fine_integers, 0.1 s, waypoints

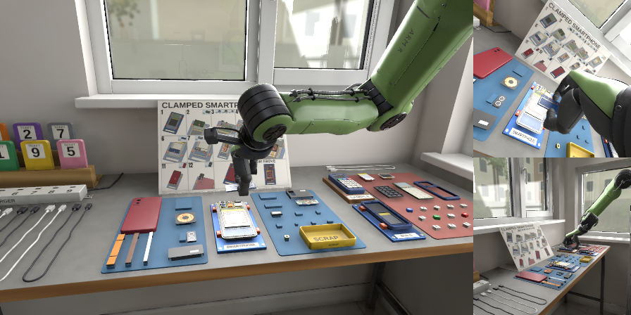R 281 -430 123, -1 -9 -100, -4 -99 10, 11, tips 17 29 107, 18 64 108, 6 45 63, -10 43 56. Base. Camera 383 94 375, -16 -93 -32, -99 17 2
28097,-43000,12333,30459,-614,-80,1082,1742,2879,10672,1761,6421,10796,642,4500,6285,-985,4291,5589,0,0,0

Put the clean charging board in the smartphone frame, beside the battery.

28097,-43000,8333,30409,-619,-85,0,1761,3456,10352,1872,5787,10501,642,4502,6277,-983,4295,5582,4,0,6
